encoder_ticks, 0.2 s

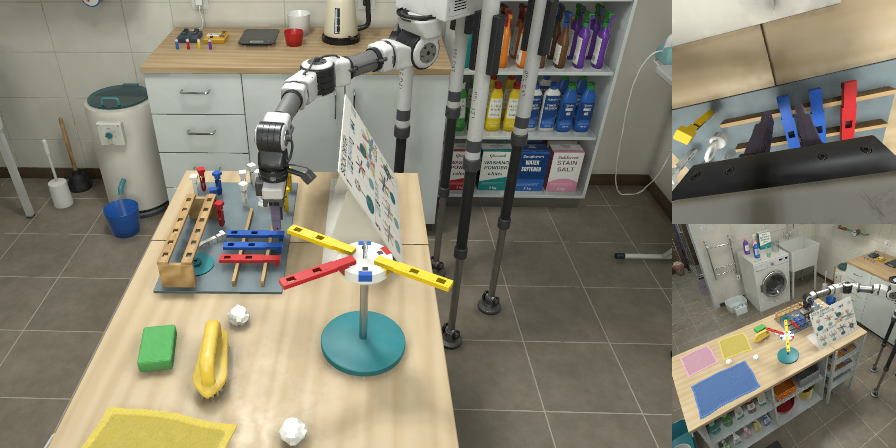R joints 9 89 -90 50 -91 90 -98, 896 189 933, 0 -1 -100, 65 76 0, 32. Torso joints 688. Base. Camera 1543 1205 1741, -52 -64 -57, -77 64 -1
2147,3057,1027,2614,1007,3067,929,32,688,0,0,2048

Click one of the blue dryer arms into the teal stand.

2143,3046,1022,2607,1002,3055,927,32,688,0,0,2048
